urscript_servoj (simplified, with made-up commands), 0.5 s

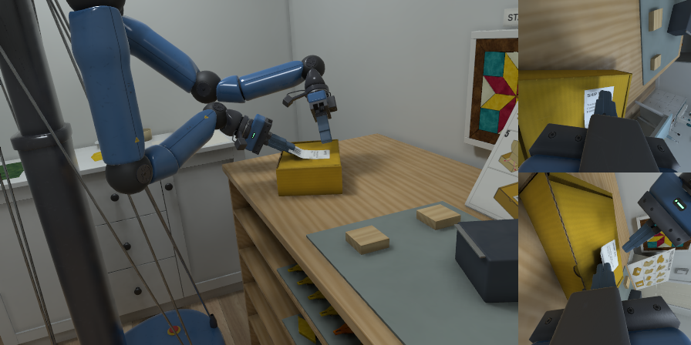R joints -39 -8 114 -53 -74 -26, 493 -97 101, 81 -32 -49, 43 -23 87, 0. L joints -21 41 60 37 -94 -4, 591 -127 118, -14 -59 -80, -46 -67 58, 0. Torso joints 700. Base. Camera 100 -1099 419, 27 90 -33, 94 -32 -10
right: servoj([-0.6870, -0.1445, 1.9897, -0.9169, -1.2927, -0.4482])
right: rq_move(254)
left: servoj([-0.3723, 0.7079, 1.0525, 0.6442, -1.6432, -0.0727])
left: rq_move(255)
set_torso([0.700])
set_base([0.000, 0.000, 0.0000])

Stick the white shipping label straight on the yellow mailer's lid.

right: servoj([-0.6872, -0.1447, 1.9919, -0.9147, -1.2939, -0.4500])
right: rq_move(255)
left: servoj([-0.4098, 0.6938, 1.0512, 0.6393, -1.6064, -0.0532])
set_base([0.000, 0.000, -0.0005])
